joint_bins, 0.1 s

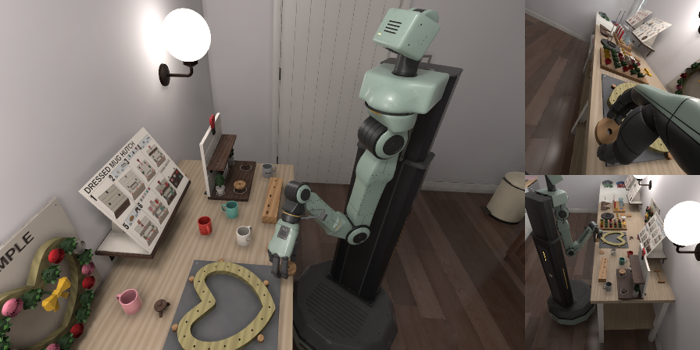R joints 35 -3 143 30 -111 -25, 413 -96 83, -1 8 -100, 99 17 0, 54, tips 20 14 149, 31 87 150, 8 87 150, -13 49 73. Torso joints 549. Base. Camera 913 240 896, -61 -54 -58, -66 75 -1

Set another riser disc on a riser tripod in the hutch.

139 129 128 125 128 130 86 128 128 128 128 128 128 128 128 128 128 128 128 128 128 128 128
